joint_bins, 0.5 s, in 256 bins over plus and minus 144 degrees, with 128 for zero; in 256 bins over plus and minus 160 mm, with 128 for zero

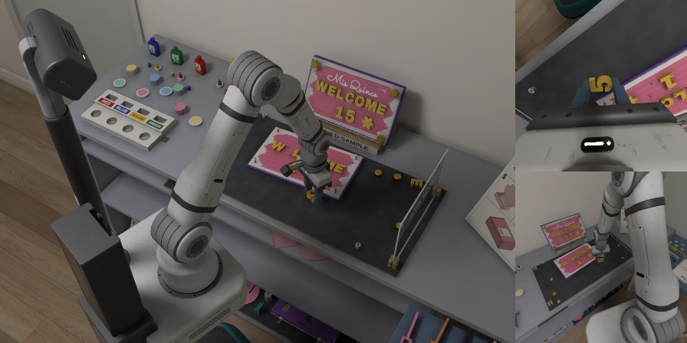R joints -3 33 122 0 25 12, 502 21 73, 0 0 -100, 16 99 0, 40. Torso joints 533. Base. Camera -318 -828 1487, 40 54 -74, 77 -63 -5

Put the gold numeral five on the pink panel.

123 130 122 128 132 87 72 128 128 128 128
